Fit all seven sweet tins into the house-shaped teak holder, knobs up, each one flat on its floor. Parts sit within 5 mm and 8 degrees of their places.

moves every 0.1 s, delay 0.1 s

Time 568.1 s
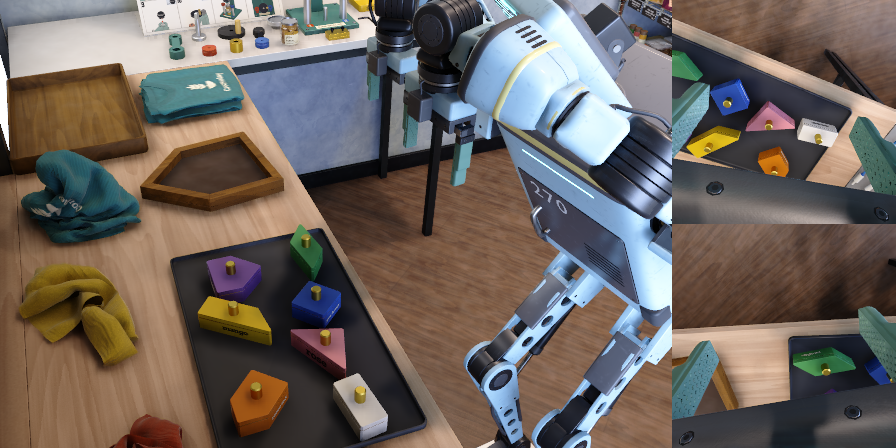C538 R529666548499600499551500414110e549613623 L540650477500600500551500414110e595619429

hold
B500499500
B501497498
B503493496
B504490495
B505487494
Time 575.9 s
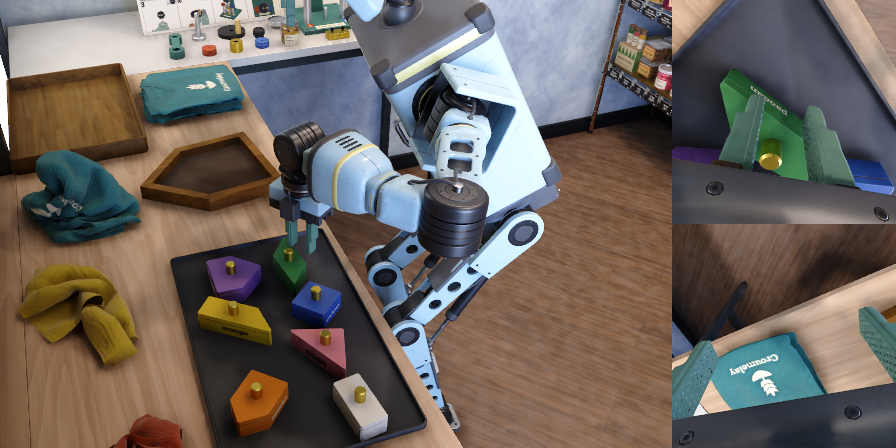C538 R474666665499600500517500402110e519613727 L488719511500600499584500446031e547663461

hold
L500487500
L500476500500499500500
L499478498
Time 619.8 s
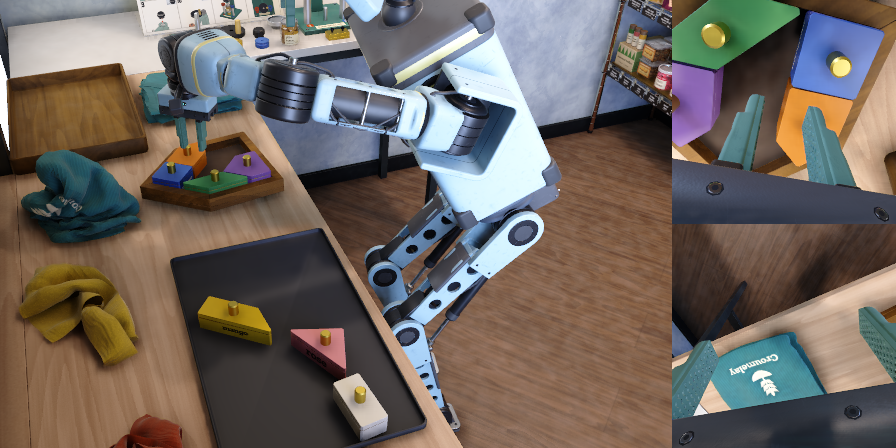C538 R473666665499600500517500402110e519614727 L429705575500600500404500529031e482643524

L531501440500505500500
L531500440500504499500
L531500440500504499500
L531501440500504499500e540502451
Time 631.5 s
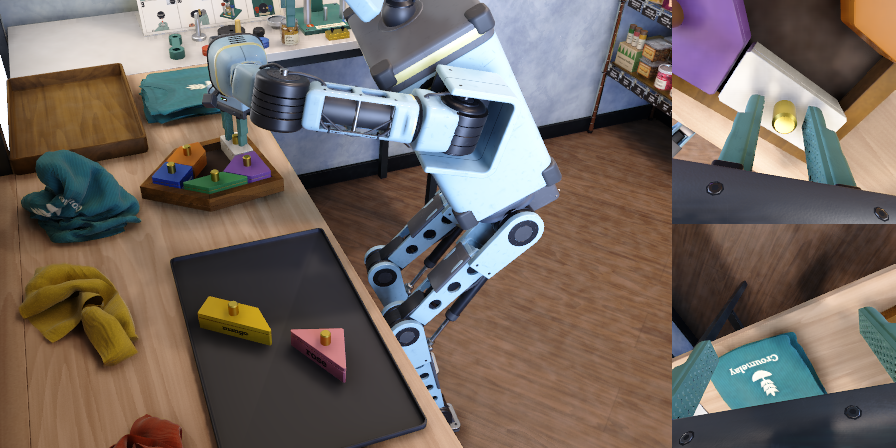C538 R473666665499600500517500402110e519613727 L446715602501600500422501562031e478651532

L506484483
L510490467
L515494454
L518497444
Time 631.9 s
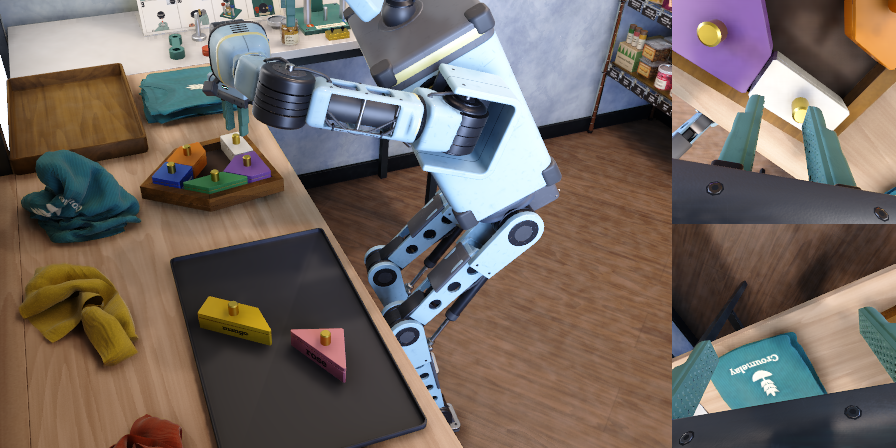C538 R473666665499600500517500402110e519613727 L449706594501600500422501562031e481647524

L520499440e524497444
L520500438e530498443
L520501438
L521501436
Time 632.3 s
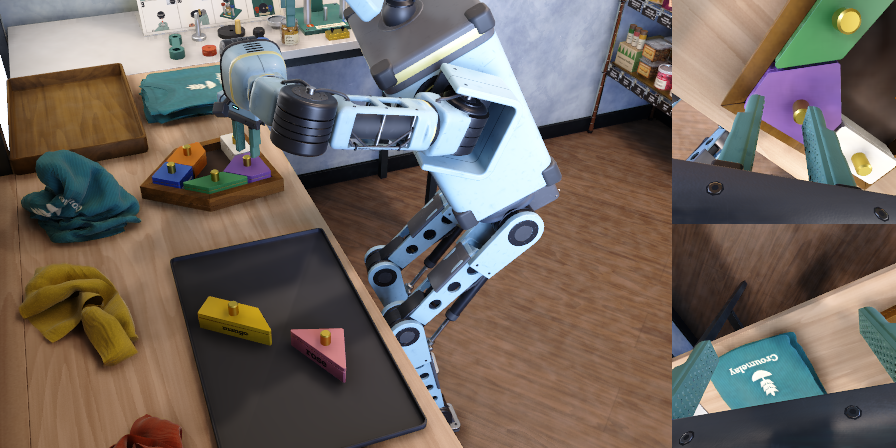C538 R474666665499600499517500402110e519613727 L458705569500600500422500562031e492646500

L521500436
L521500437
L521500437e551508459
L520500436
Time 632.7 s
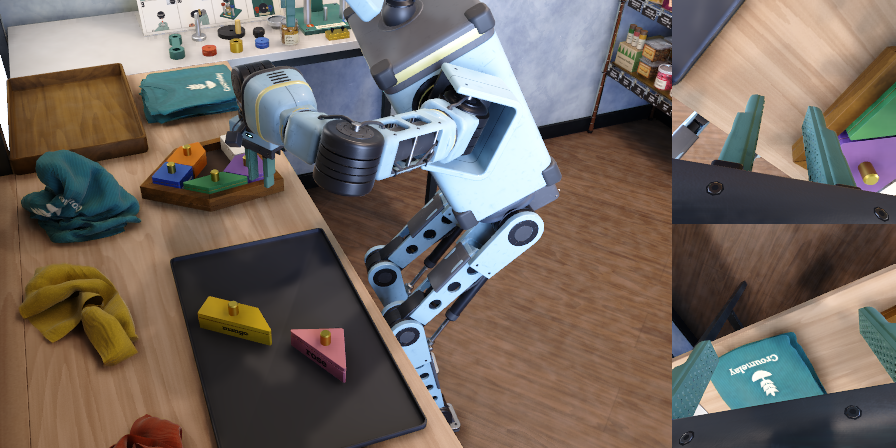C538 R474666665499600499517500402110e519613727 L467706543501600501422500562031e511650478

L520500437
L521501436
L521500437
L521500437
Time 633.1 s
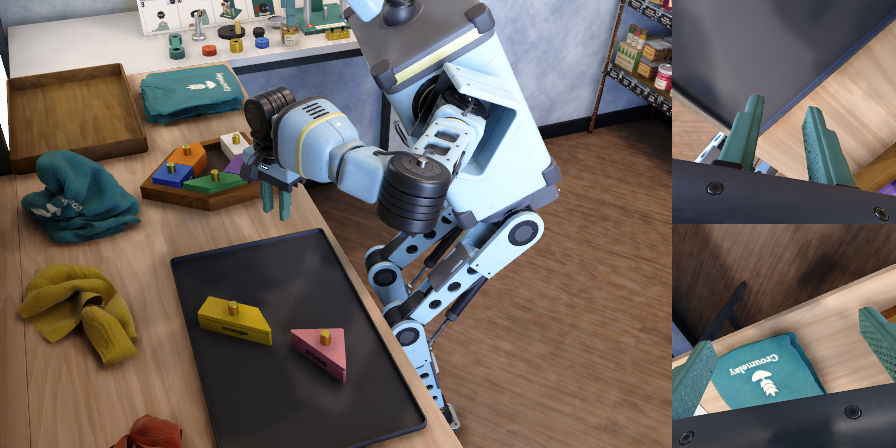C538 R474666665499600499517500402110e519613727 L477706516501600501422500562031e535656465

L520500437
L521501437
L520500437
L520500437
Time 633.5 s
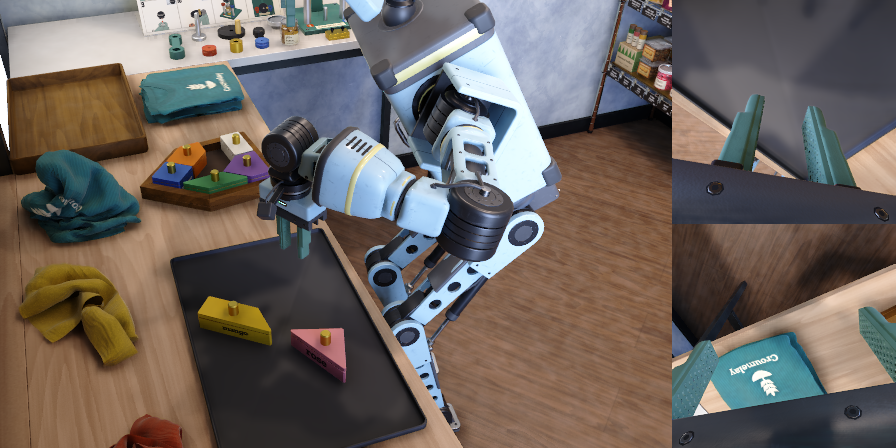C538 R474666665499600500517500402110e519613727 L487706489501600501422500562031e557664460

L520500438
L519502441
L517504448
L512506461
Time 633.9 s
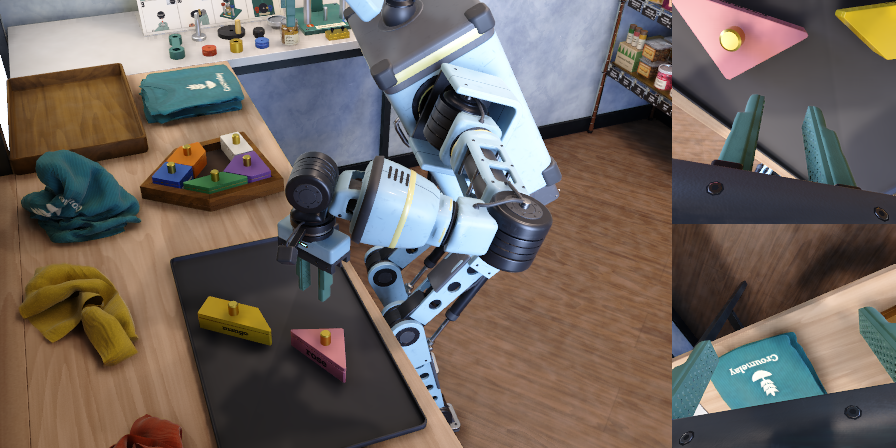C538 R474666665499600500517500402110e519613727 L496706463501600501422500562031e571669461

Re499500500 L507508476e507506501
L503505489
hold
hold
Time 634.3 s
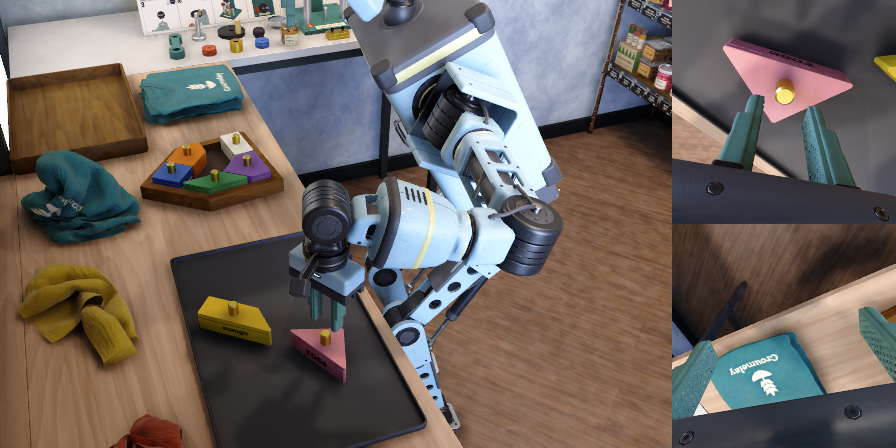C538 R474666665499600500517500402110e519613727 L500708451501600501422500562031e574671462

hold
L499500500
L499501500
L499506500
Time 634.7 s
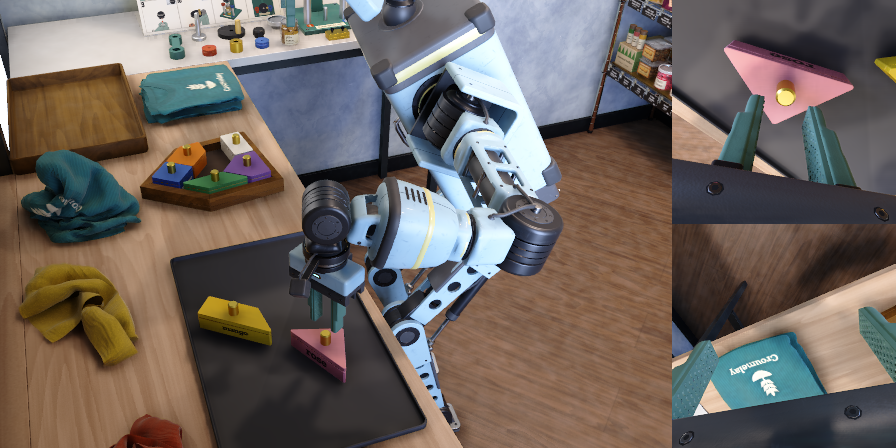C538 R474666665499600500517500402110e519613727 L500709451501600500422501562031e574671462

L499512500499501500500
L500517500
L500519500
L500517500500500501500
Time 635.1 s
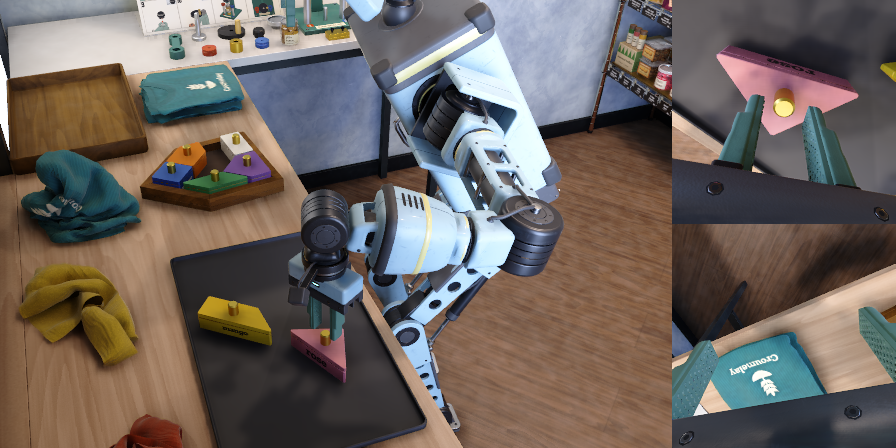C538 R474666665499600500517500402110e519613727 L500714451501600500422501563031e575671462

L500513500
L500507500
hold
hold
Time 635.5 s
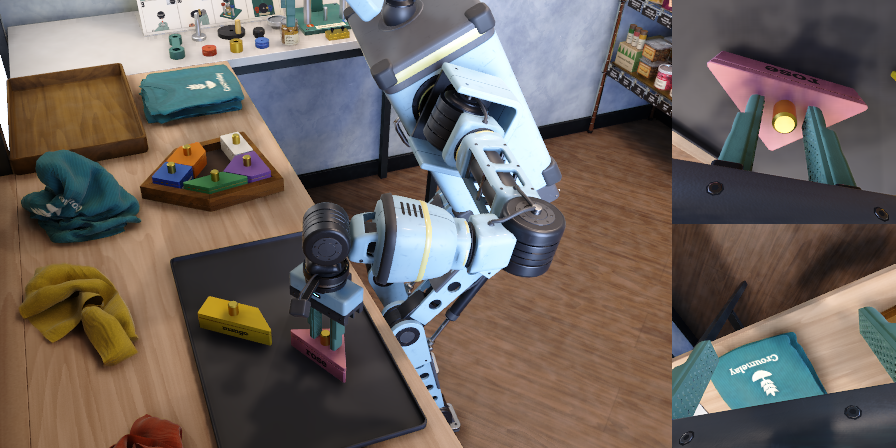C538 R474666665499600500517500402110e519613727 L500719451500600500422501563031e576672462

hold
L500500500500500500482
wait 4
L500500500500500500496
hold
hold
L500482500
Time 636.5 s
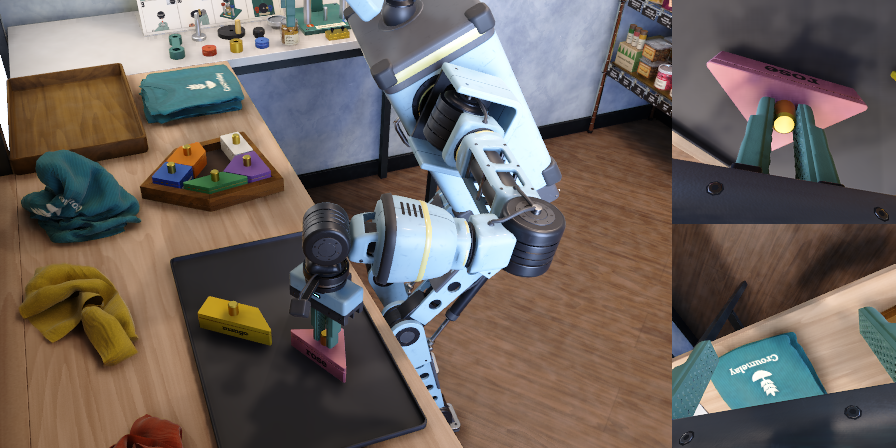C538 R474666665499600500517500402110e519613727 L500719451500600500422501563016e576672462

L499464501
L496456507500502500500
L492458516500504500500
L485468530500508500500
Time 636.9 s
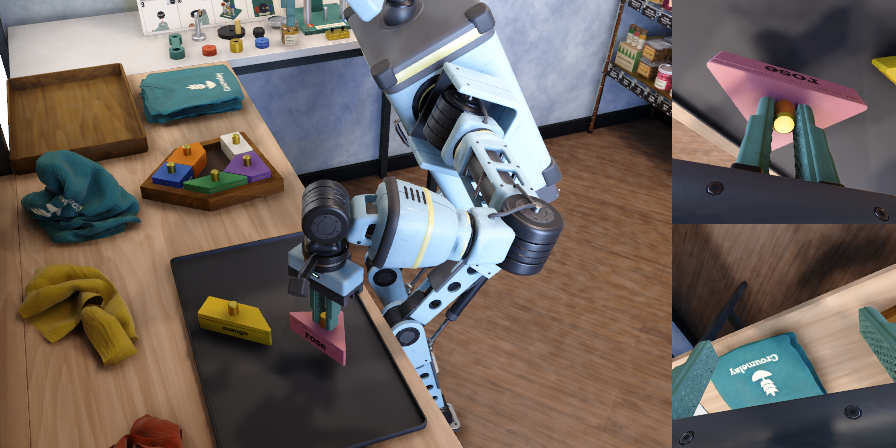C538 R474666665499600500517500402110e519613727 L499707452500600500423500564016e574670462

L478481542500511499500
L473491551500513499500
L471497556501514500500
L470500558501515500500e464483503
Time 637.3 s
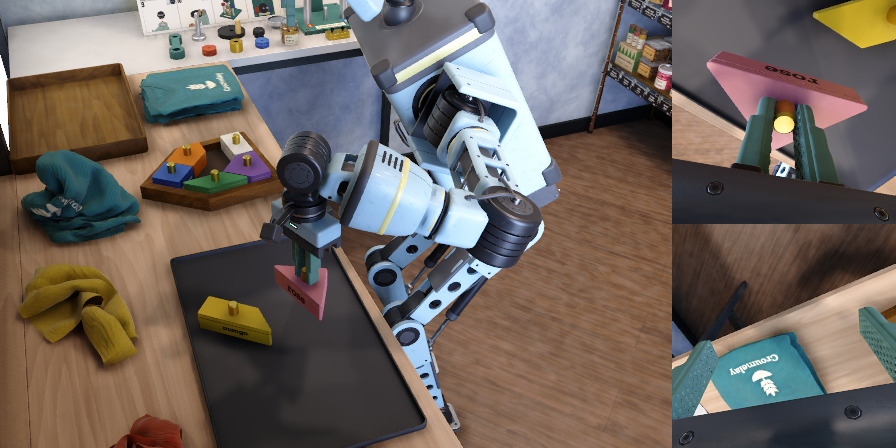C538 R474666665499600500517500402110e519613727 L490697468501600499433501574016e563665460

L470500558501514500500e460481505
L470499559500514501500e455480509
L471500558500515500500e454482512
L470499558501515501500
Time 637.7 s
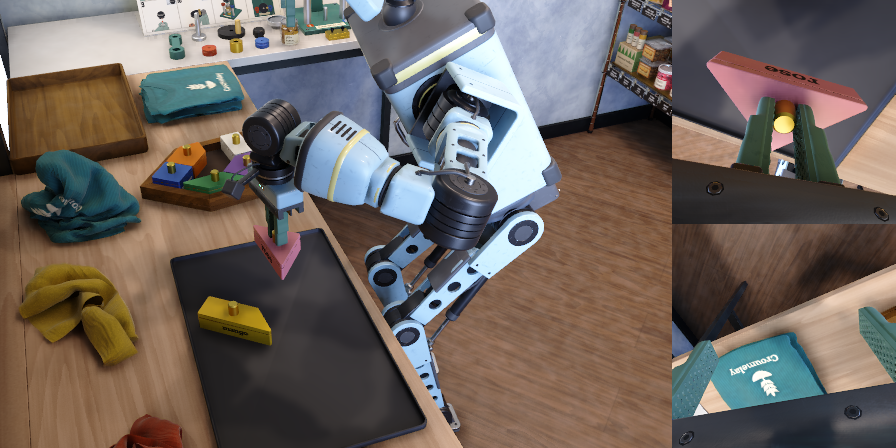C538 R474666665499600500517500402110e518613727 L477697493501600499451501587016e546658462

L470500557501514500500
L470500557500514500500
L470500557500515501500
L470500558501515501500e453488533
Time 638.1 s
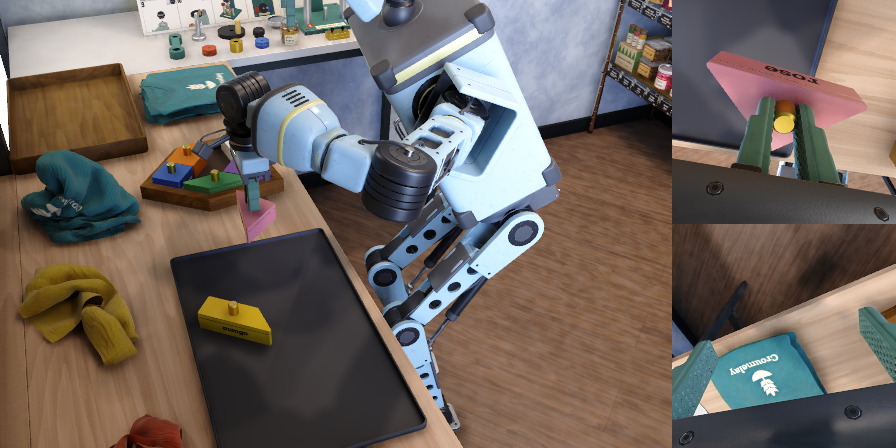C538 R474666665499600500517500402110e519613727 L464697517501600499471501596016e524651470

L470500558501515500500
L470499557500514500500
L470499556500514501500
L470499557500515501500
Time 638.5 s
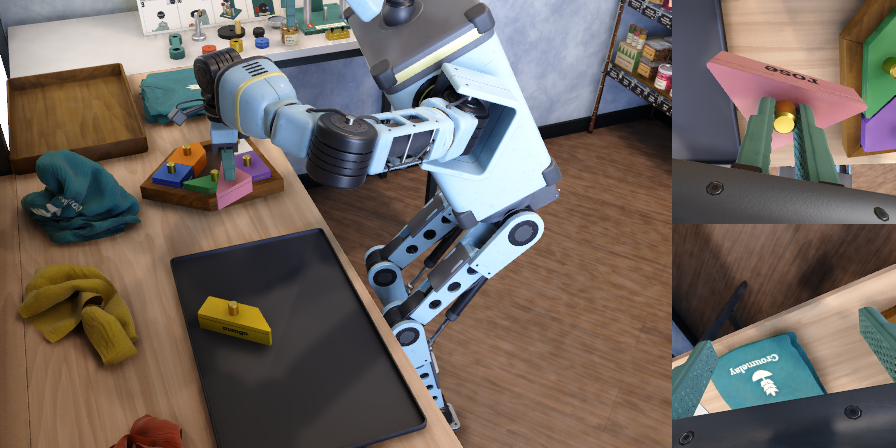C538 R474666665499600500517500402110e519613727 L450697542501600500492500600016e503647486

L471500557500515501500e467497550
L473502553500514500500e472499550
L475504546501512500500e477501547
L481508534501509501500e483505536
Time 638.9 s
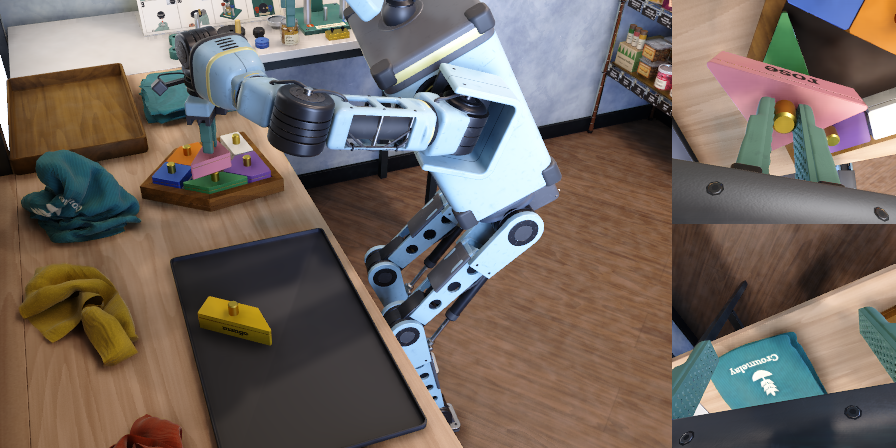C538 R473666665499600500517500402110e519613727 L437697566501600499514501599016e487647507

L488511521500505501500
L494517509500502501500
L498520502
L499515499
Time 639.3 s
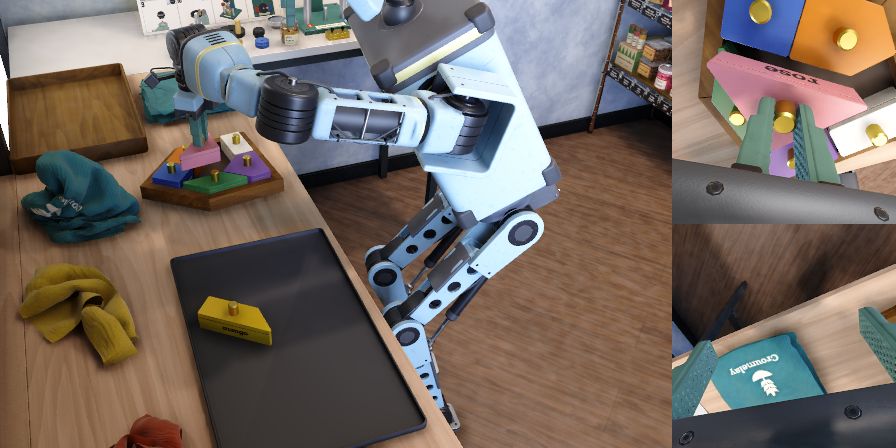C538 R474666665499600500517500402110e519613727 L432703576500600500523500597016e482649518

hold
hold
hold
L501500499
L501502499
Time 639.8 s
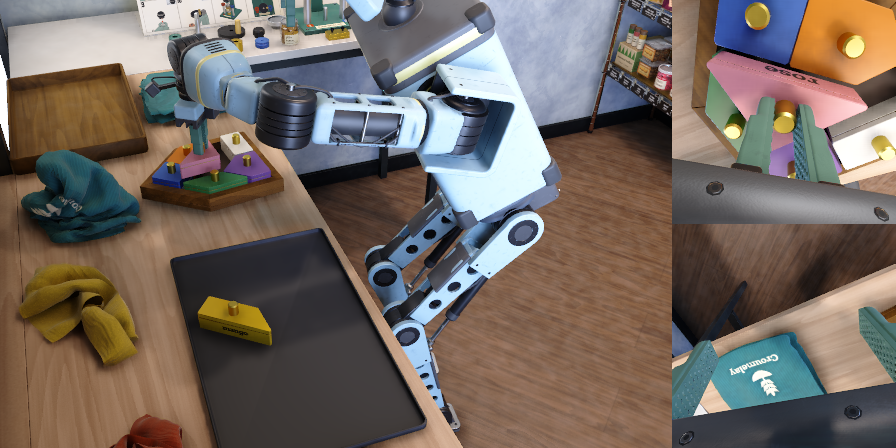C538 R474666665499600500517500402110e519613727 L431706576500600500523500597016e482651517

L500504499500501499500
L500505500
L500505501500500500500
L500505500
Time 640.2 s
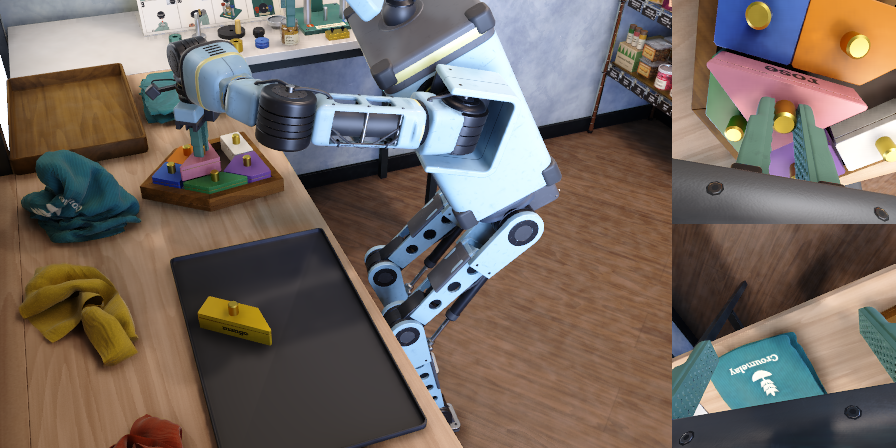C538 R474666665499600500517500402110e519613727 L431708576501600500524500597016e481652517

L500505500
L500505500
L500505500
L500505500
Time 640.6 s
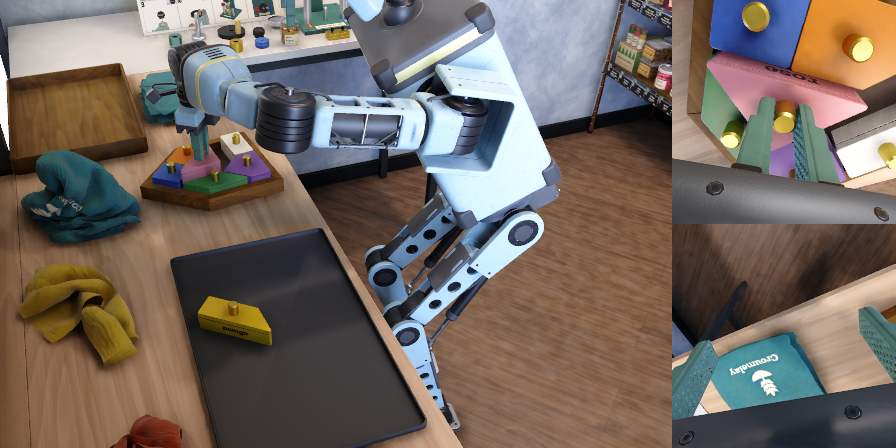C538 R474666665499600500517500402110e519613727 L431710576500600500523500597016e481653517

L500505500
L500505499
L499505499
L499505499
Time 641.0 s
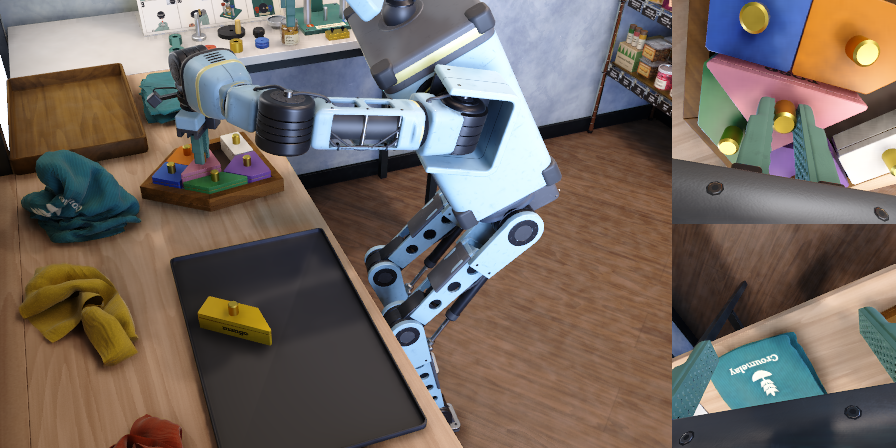C538 R474666665499600500517500402110e519613727 L431712576500600500523500597016e481655517

L499505499
L499505499
L499505499
L499505499500499500500
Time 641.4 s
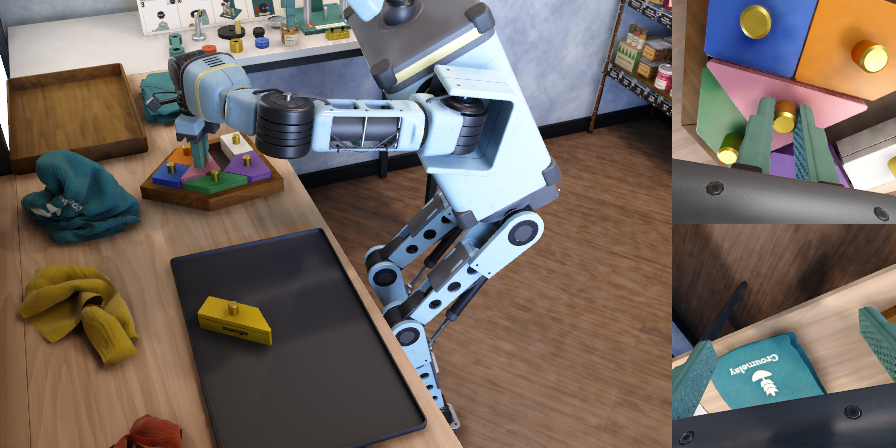C538 R474666665499600500517500402110e519613727 L431715575500600500524500597016e481656517

L499504500
hold
hold
L500500500
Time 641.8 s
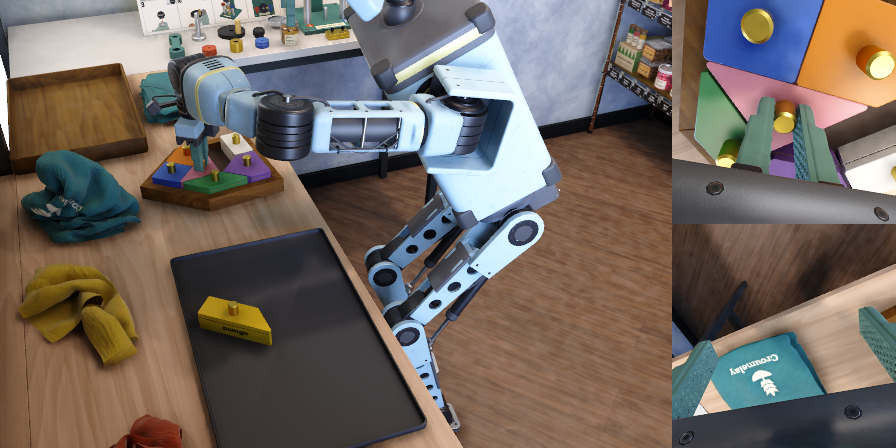C538 R474666665499600500517500402110e519613727 L431716575500600500523500597016e481657517

hold
hold
hold
L500500500500500500515
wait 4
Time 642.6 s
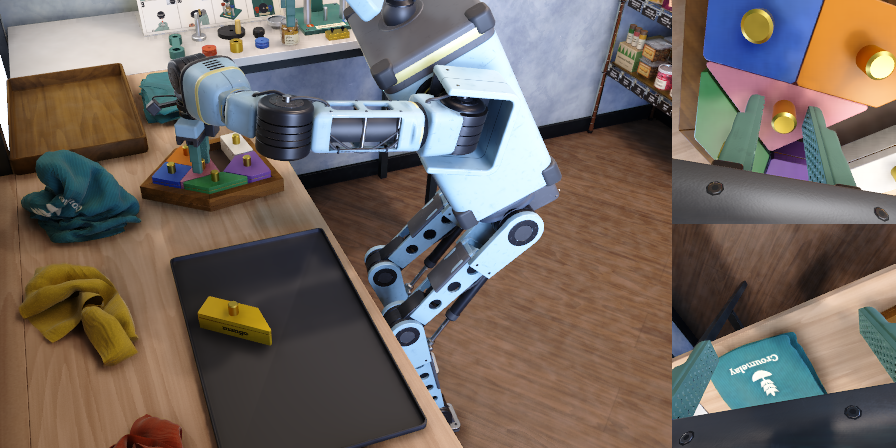C538 R474666665499600500517500402110e519613727 L431716575500600500523500597031e481657517

hold
L500487500
L501474499
L503475492
L505484483
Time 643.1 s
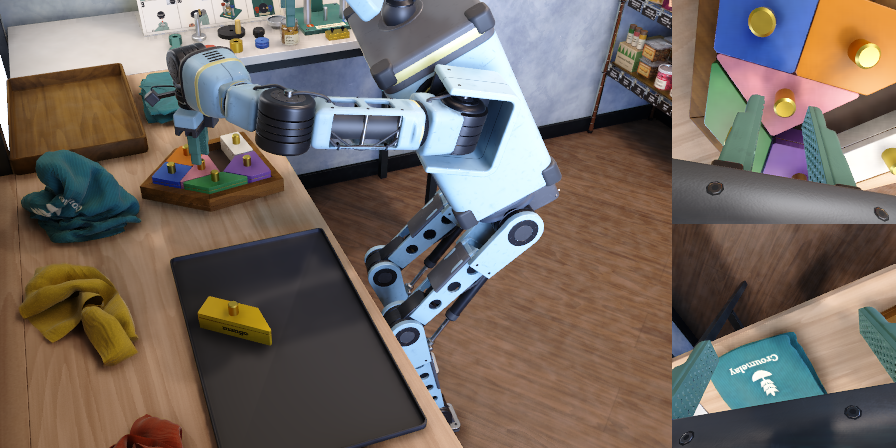C538 R474666665499600500517500402110e519613727 L431709575500600500523500597031e481654517

L507490468
L510494455
L514498445
L515499441
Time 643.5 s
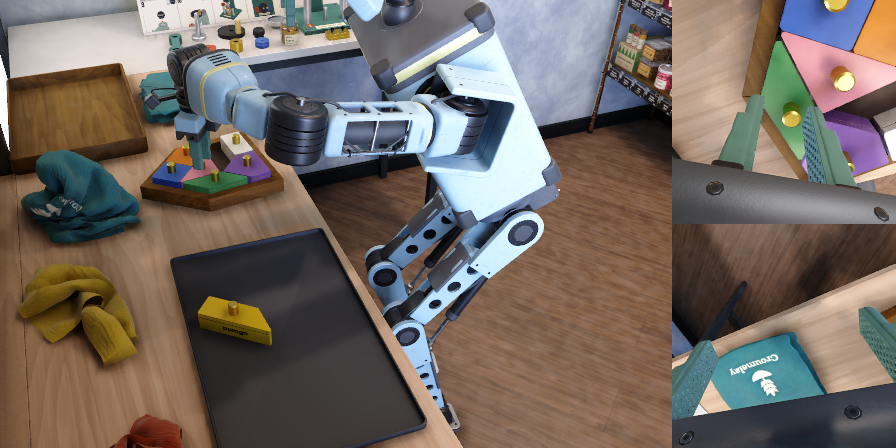C538 R473666665499600500517500402110e519613727 L435706560500600500523500597031e487652505

L515500439e531500456
L515500438
L516500438
L516500439
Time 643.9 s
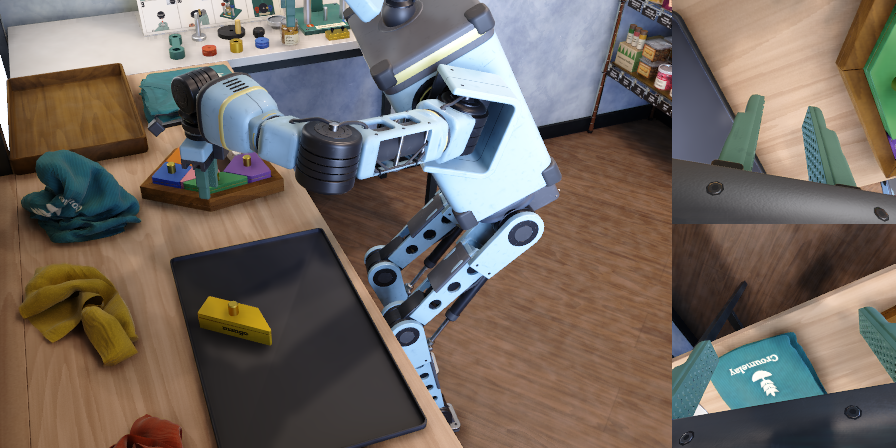C538 R474666665499600500517500402110e519614727 L442706534500600500523500597031e500653487

L515500439
L515500438
L515500439e535503477
L515500439
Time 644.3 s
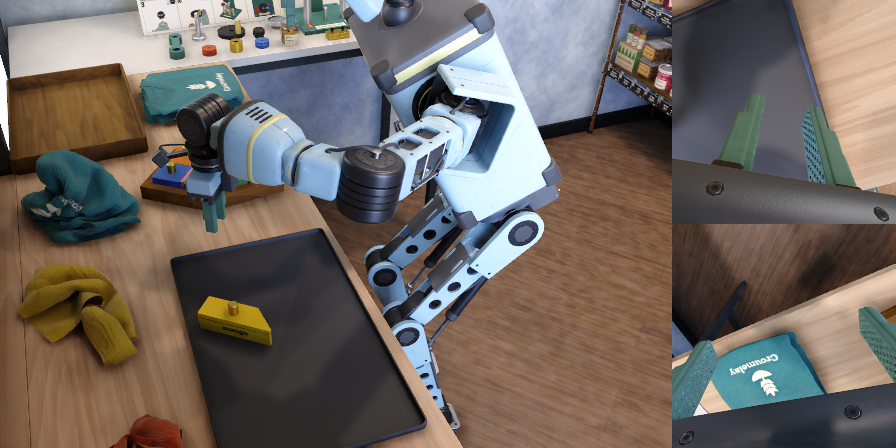C538 R474666665499600500517500402110e519614727 L449706507500600500523500597031e516656473

L515500439
L516502439
L514502444
L512504450
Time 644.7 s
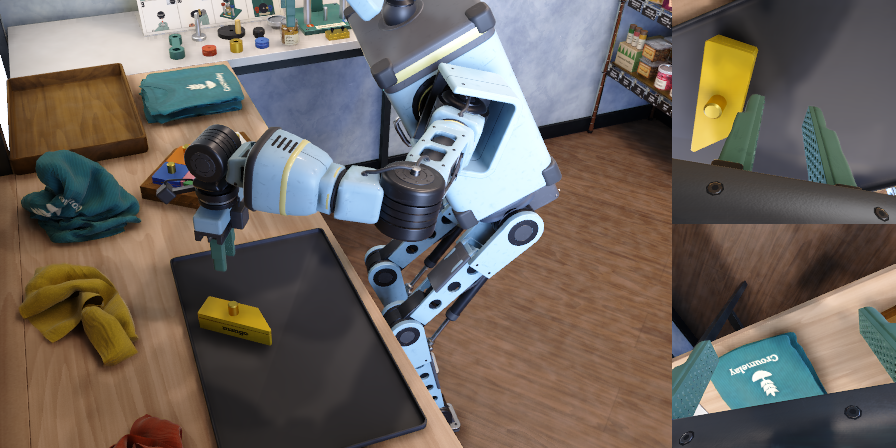C538 R474666665499600500517500402110e518613727 L457706482500600501523499597031e530659466

L509506463
L506508477
L502506489
hold
